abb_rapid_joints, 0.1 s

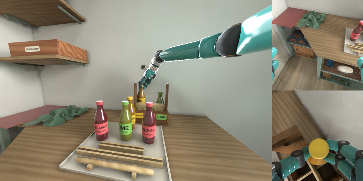R joints 76 73 -63 58 -82 55 -103, 661 -491 222, 58 9 -81, 21 -98 4, 19, tips 0 -18 145, 12 21 146, -12 16 145. L joints 22 71 27 131 -91 78 -79, 416 295 374, 70 -45 -56, -55 -83 -3, 126, tips 0 75 145, 12 -74 147, -12 -74 147. Torso joints 486. Base. Head -39 9. Camera 181 -58 301, 77 -61 -16, -62 -78 0
T_ROB_R: MoveAbsJ [75.7,73.1,-63.4,57.9,-82.1,55.3,-103.2], vmax, fine, tool0;
T_ROB_R: g_MoveTo 18.9;
T_ROB_R: Set_thumb [0.0,-17.6,144.6];
T_ROB_R: Set_index [11.5,20.6,146.1];
T_ROB_R: Set_middle [-11.5,16.2,145.4];
T_ROB_L: MoveAbsJ [21.6,71.0,26.7,130.5,-91.4,78.0,-79.0], vmax, fine, tool0;
T_ROB_L: g_MoveTo 126.1;
T_ROB_L: Set_thumb [0.0,75.1,145.4];
T_ROB_L: Set_index [11.5,-74.1,146.5];
T_ROB_L: Set_middle [-11.5,-74.1,146.5];
Set_torso [485.9];
Set_base [0.0,0.0,0.0];
Set_head [-38.5,9.3];

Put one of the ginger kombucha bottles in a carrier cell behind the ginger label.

T_ROB_R: MoveAbsJ [73.0,72.4,-63.5,58.3,-82.3,52.3,-103.2], vmax, fine, tool0;
T_ROB_R: g_MoveTo 4.2;
T_ROB_R: Set_thumb [0.0,1.5,136.1];
T_ROB_R: Set_index [11.5,1.2,138.6];
T_ROB_R: Set_middle [-11.5,4.0,140.8];
T_ROB_L: MoveAbsJ [21.4,70.9,26.8,130.5,-91.4,78.1,-79.0], vmax, fine, tool0;
Set_base [0.2,0.2,0.0];
Set_head [-38.4,9.4];
